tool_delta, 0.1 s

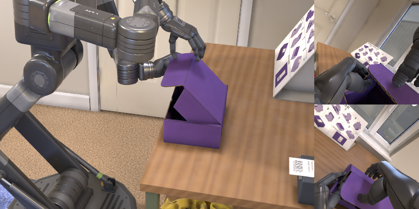R 109 694 1498, 11 99 -2, 98 -11 -19, 59, tips 15 10 125, 21 84 126, 4 84 125, -12 84 121, -27 87 109. L 140 772 1557, 92 18 -36, -39 25 -89, 0, tips 17 -38 124, 23 -53 125, 5 -49 125, -12 -51 120, -28 -49 109. Base. Camera 1662, 1 50 86, 100 -2 0

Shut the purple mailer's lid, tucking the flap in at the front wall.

R499498519500500500501t500500500i500500500m500500500r500500500l500499500 L498502501499499501500t496476489i497515493m500508496r500501499l500500500 B500500500
